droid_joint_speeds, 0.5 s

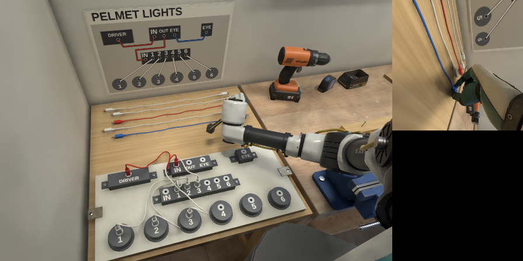R joints -9 40 85 -15 -76 44, 288 -632 15, -45 -47 -76, 69 -73 4, 2, tips 15 34 125, 16 57 126, 7 44 70, -10 40 62, -21 39 56. Torso joints 455. Base. Camera 206 76 677, 24 -62 -74, -92 -40 4

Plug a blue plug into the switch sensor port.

[-0.14, 0.40, 0.53, 0.82, -0.46, -0.20, 1.00, 0.000, 0.003, -0.001, 0.001, -0.003, -0.003, 0.000, 0.000, -0.003, 0.000, 0.003, -0.005, 0.000, 0.002, -0.001, 0.000, 0.000, 0.000, 0.000]
